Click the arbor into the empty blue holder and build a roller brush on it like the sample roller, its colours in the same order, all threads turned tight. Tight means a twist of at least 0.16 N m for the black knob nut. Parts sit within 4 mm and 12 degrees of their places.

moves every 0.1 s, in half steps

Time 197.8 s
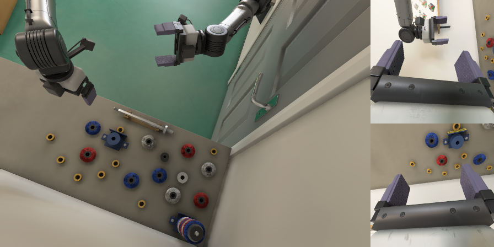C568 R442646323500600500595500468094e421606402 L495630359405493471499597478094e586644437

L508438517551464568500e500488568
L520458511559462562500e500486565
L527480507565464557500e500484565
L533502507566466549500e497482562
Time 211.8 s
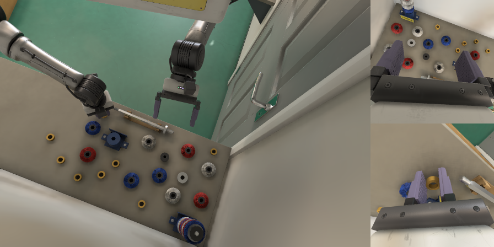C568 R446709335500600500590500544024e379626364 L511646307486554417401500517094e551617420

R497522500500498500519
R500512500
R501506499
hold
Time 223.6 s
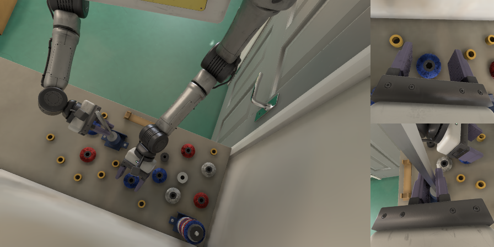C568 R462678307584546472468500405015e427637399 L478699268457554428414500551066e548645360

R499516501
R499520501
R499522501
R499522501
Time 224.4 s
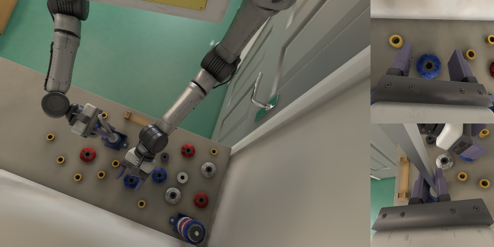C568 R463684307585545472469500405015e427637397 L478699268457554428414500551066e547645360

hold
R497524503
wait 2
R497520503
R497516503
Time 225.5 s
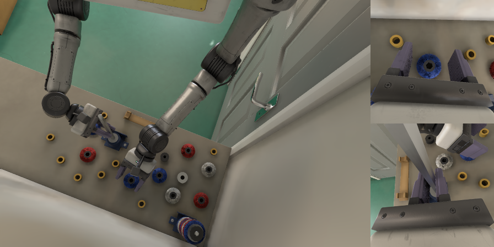C568 R463684307584546472468500405015e427637398 L478699268457554428414500551066e548645360

hold
hold
R497496503500500503525
R497498503
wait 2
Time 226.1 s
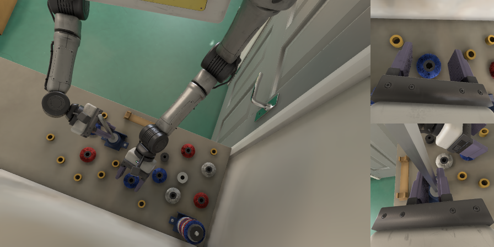C568 R463684307584546472468500405019e427637398 L478699268457554428414500551066e548645360

R499502501501500501500
hold
hold
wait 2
R493498501 L501506501
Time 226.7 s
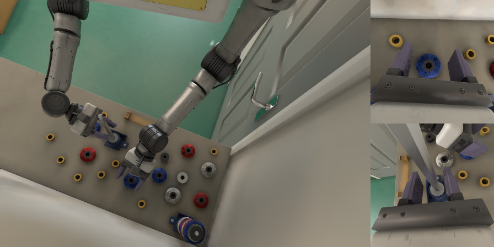C568 R462684307584547472468500405039e427637398 L478699268457554428414500551066e548645360

R483494506 L500512503
R466490511e487494513 L499522504
R451486518500502500500 L499526504501500501497
R443480528500508500500 L500528503
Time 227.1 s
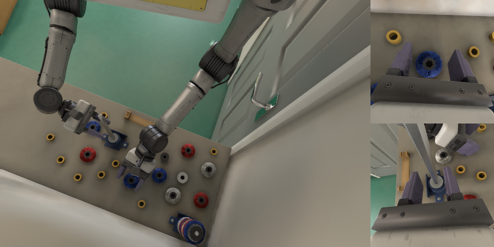C568 R456682310584547472468500405039e424636400 L478703269457555428414500551066e546645360

R442478538500514500500 L500524500
R445476547500520500500 L501518501
R451478547500522500500 L501510501
R466484537500518500500 L500504500500500500497
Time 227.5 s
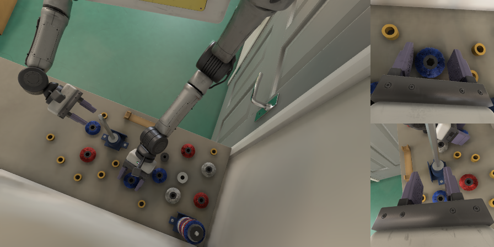C568 R444677319579547461456500410039e423629412 L478707269457555428414500551063e544645359

R480490523500512500500
R490494510 L500500497500500500497
hold
L500500500500500500497
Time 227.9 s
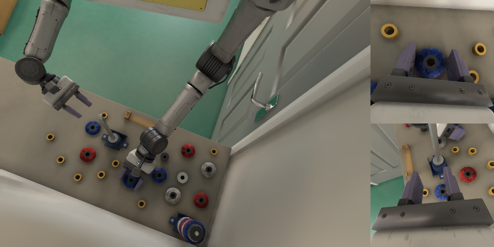C568 R441675322577547457451500413039e424626417 L478707269457555428414500551057e543645359

hold
R499502499500500500497 L500498500500500500497
R492508494500500500497 L500492500
R479514490500502500500 L500482500
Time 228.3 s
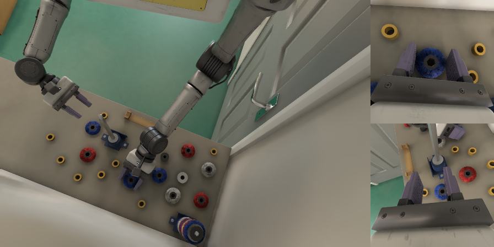C568 R441676321577547457451500413039e423626416 L478707269457555428414500551055e544645359

R458526480501504501500 L494462503
R441540472501506504500 L484442504
R429548466503508506500 L473426507500502500500
R425550465503510506500 L465416510500504500500
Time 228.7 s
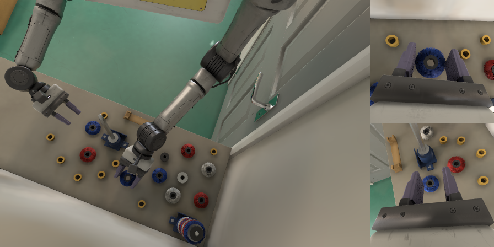C568 R430684316574549454448500415036e418630409 L475696270457555428414500552055e548645360

R422552465503508506500 L462412516500504500500
R424552466503508506500e475522446 L462410518500504500500e496498510
R425548467504508504500 L465408521499506501500e493498513
R434544470503508503500 L470408524e494498511
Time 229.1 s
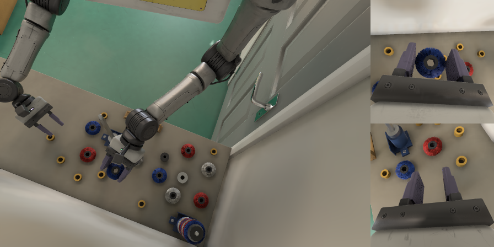C568 R413694309570552451443500418036e412634398 L467676274454555430416500555055e548645362

R450534479501506504500 L477408528500504500500e496498513
R469522486 L483408534500504500500
R486510494501502501500 L492410540500506500500
L499412544
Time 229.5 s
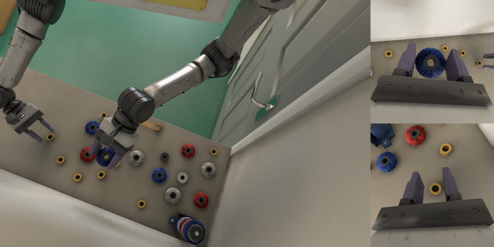C568 R406699306568554450440500420036e409636392 L464659280452555431418500557055e547644365

L503416548500504500500
R501500501 L506424554500504500500
L501442558500506500500
L494462559
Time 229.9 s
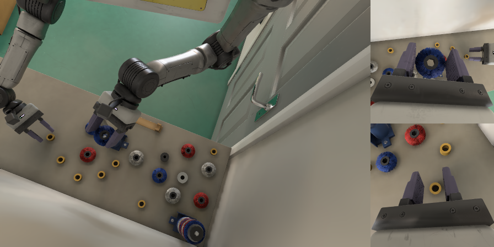C568 R406699306567554450440500420036e409636392 L465642291450555433420500560055e547643372

L482486558500504500500
L473498555500504500500
L477504542
L484502527499502501500
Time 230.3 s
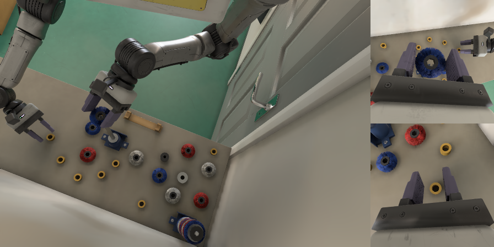C568 R406699306567554450440500420036e409636392 L460639304448555434422500562055e546641380

L493502513
hold
hold
hold
R500506500 L497502500
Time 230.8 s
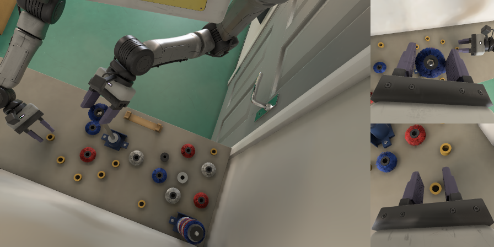C568 R406699306567554450440500420036e409636392 L460639305447554435422500563055e546640381

R500512500 L497504500
R501520499 L496510501
R501528499500500500497 L497516500501502499500
R501528499 L499524501
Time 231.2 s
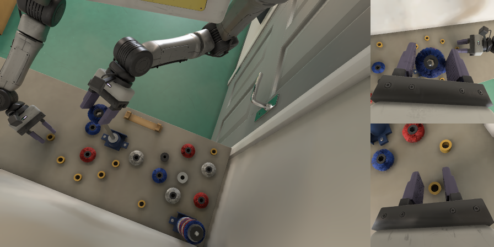C568 R406703306567554450440500420036e410637390 L459642306447555435422500563055e546641381

R500524500 L500532500
R500518500501500501497 L499544501
L500556500
R500504500500500500497 L500568500
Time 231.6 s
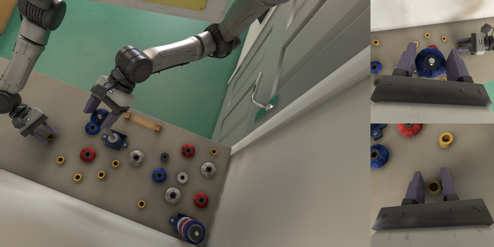C568 R406707305567554450440500420030e410637388 L459650305447555435423500563055e549641381

L501580501
R499500501500500500497 L500586500
L500590500
R500500500500500500497 L499590501
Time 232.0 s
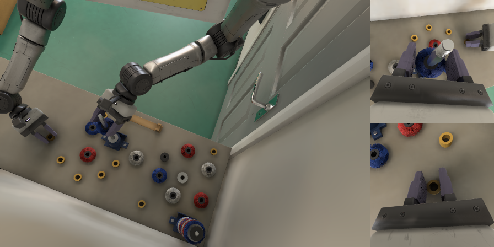C568 R406707306567554450440500420025e410637387 L459668305447555435423500563055e551641381

L501590501
L501590501
L500586500500498500500
L499574501
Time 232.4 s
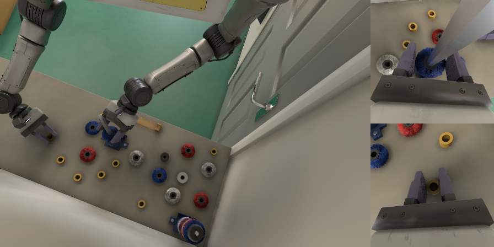C568 R406707306567554450440500420025e410637387 L459687305447555435422500563055e547641381

L500558503500500500512
L500536503
L500518503
hold
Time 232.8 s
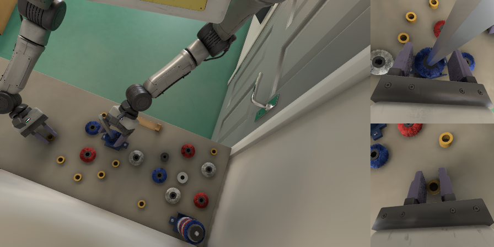C568 R406707306567554450440500420025e410637387 L458696306447554435422500563067e544640381

hold
hold
hold
hold
R500492500 L507496507
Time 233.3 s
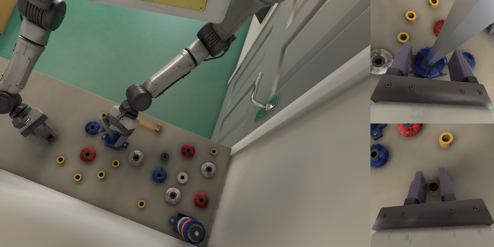C568 R406707306567554450440500420025e410637387 L459696306447555435422500563067e544640381

R501480501 L516494516
R510460501500498500500 L531490531
R521444504500496500500 L547486535500496500500
R538430504500494500500 L566488521500490500500e531480554
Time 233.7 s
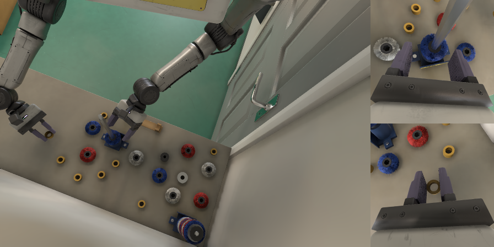C568 R409698306568554451442500419025e410636392 L466693312448555434421500561067e549639387

R552422507500494500500 L582492497500484500500e527480547
R559416506500492500500 L593496477499478499500e525484534
R564416504499492499500 L600500465499474499500e523488525
R562416506499492499500 L600502459500474500500e517490520
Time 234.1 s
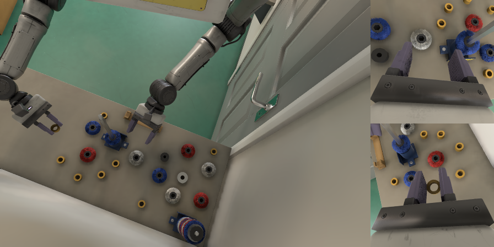C568 R421680307570555455446500416025e412632402 L486693307460555427412500548067e555635395

R562416508500492500500 L600502459500474500500e514490517
R564414507500490500500 L602502460500474500500
R564416507500490497500 L602502463500474500500
R562416506500492497500 L602502460500474500500
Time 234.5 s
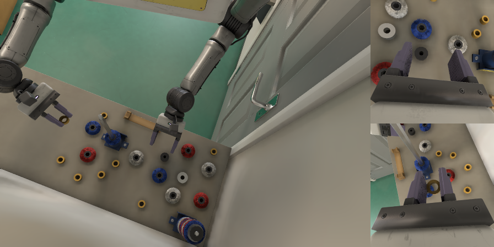C568 R435662309573555459451500413025e413629408 L508693298474555421405500531067e560634397

R561416507500492500500e510500507 L600504462499472499500
R561416507500492500500e510504501 L600506462499472499500
R562418506499490499500e508506494 L600506462500474500500
R564428501499490499500 L600506462500474500500
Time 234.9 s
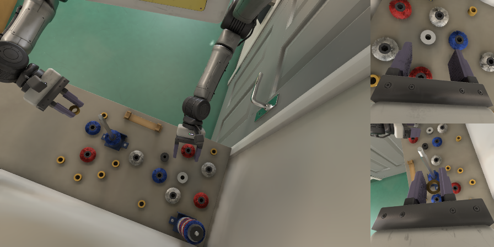C568 R446647310575555463456500410025e415630408 L526694291488555417401500514067e562634397

R565444494499492499500 L600510462500474500500
R564468487500492500500 L595516465500474500500
R562488483501492499500 L588518469500476500500
R547500484 L564518476500482500500
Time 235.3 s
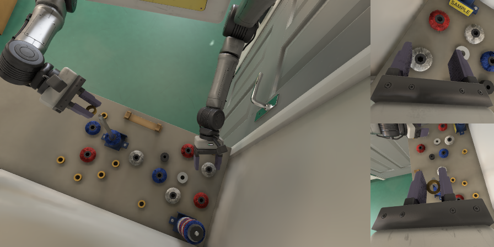C568 R460639308577555468461500408025e419634402 L547697283503555416400500496067e563636393

R528502489500496500500 L538516487500490500500
R513502496 L516510496
L504504499501498499500
hold
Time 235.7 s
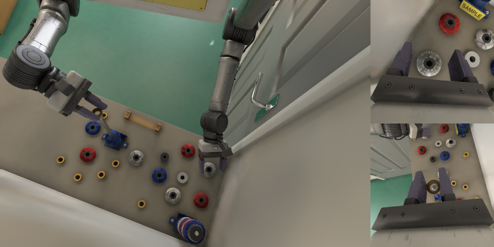C568 R464639306578555469463500407025e420636399 L552699281507555417400500491067e562637391

hold
hold
hold
R501502499 L500504500
R501506499 L500512500
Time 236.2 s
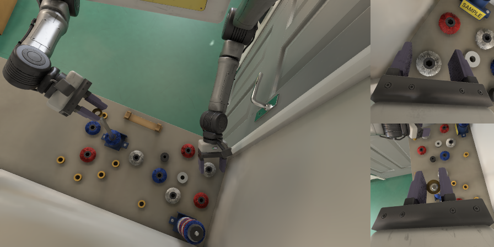C568 R464640306578555469463500407025e420636399 L552700281507555417400500491067e562637391

R503512500 L499520499
R503520500 L499526499499500499497
R503530500 L500528500
R501538499 L500526500
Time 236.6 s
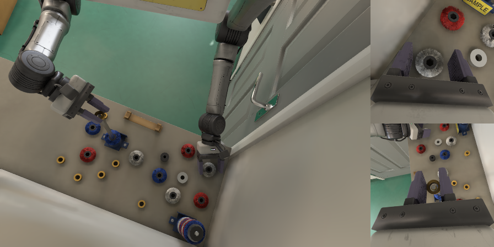C568 R464645306578555469463500407025e421635400 L552705281508554416400501491064e557638389

R500552500 L500518500500500500497
R500566500 L500510500500500500497
R500580500e514498508 L501504501500500500497
R500590500 L501500499500500500497
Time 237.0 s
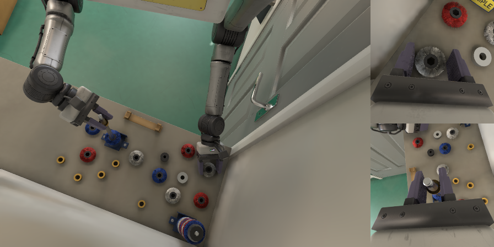C568 R464659306578554469463500407025e423635402 L552707281508554416400500491058e554638388

R500596500 L501500499500500500497
R499598501 L499500499500500500497
R500596500 L499500501501500501497
R500594500
